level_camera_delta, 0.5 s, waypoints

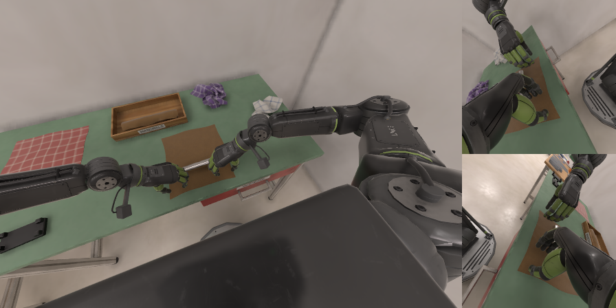R -21 531 256, -3 100 -1, -97 -3 -26, 44, tips 15 18 125, 21 76 125, 4 76 125, -13 77 121, -27 78 109. L -197 530 189, 3 100 1, -90 3 -44, 39, tips 15 -22 124, 21 -75 125, 4 -77 125, -12 -77 122, -28 -79 109. Base. Head -20 58. Camera 1428, 0 85 53, 100 0 0

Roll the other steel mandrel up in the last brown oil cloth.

R496519496500500500501t500500500i500500500m500500500r500500500l500500500 L506519501500501500504t500504500i500498500m500500500r500501500l500500500 B500500500
